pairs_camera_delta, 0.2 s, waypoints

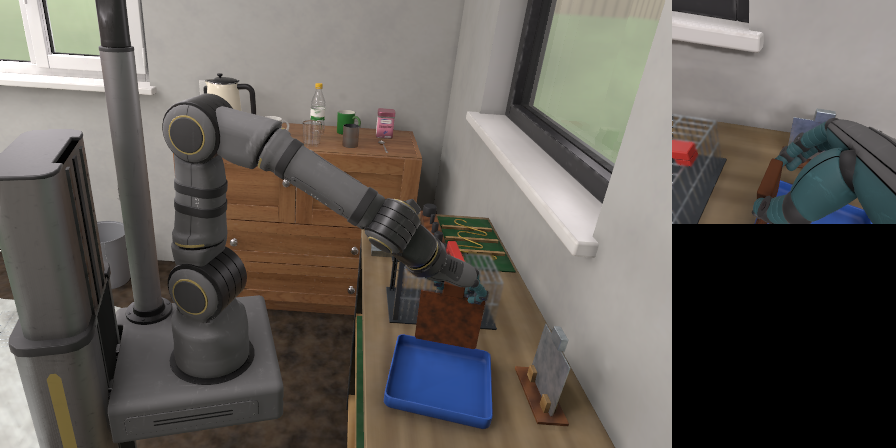R 202 111 869, 10 50 86, 94 24 -24, 36, tips 13 17 105, 18 61 106, 4 71 105. Base. Camera 621, 6 -90 -43

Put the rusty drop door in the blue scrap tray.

position x=-15 y=+57 z=-24 rotation rx=+0.0 ry=+0.3 rz=+0.2 grip=-14 thumb thumb_x=+2 thumb_y=+9 thumb_z=-1 index index_x=+0 index_y=-10 index_z=-2 middle middle_x=+0 middle_y=+1 middle_z=+0 | base forward=+0 left=+0 turn_left=+0.1
